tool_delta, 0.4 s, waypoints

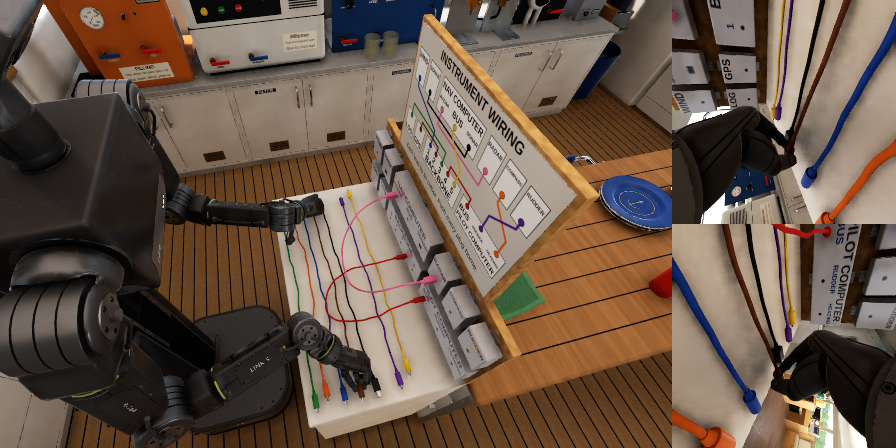R 48 833 130, 16 72 -68, 97 0 24, 1, tips 13 29 104, 13 50 106, 5 36 57, -8 33 52, -18 33 46. L -85 834 652, -18 72 67, -97 0 -26, 1, tips 12 -30 104, 13 -51 106, 5 -37 58, -8 -34 51, -17 -34 47. Base. Camera 1661, -1 82 58, 100 1 0

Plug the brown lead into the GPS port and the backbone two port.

R460458454490500490499t502517494i503482493m500500496r500501497l500501497 L459539454510500511499t502485494i503518493m500500496r500500497l500500497
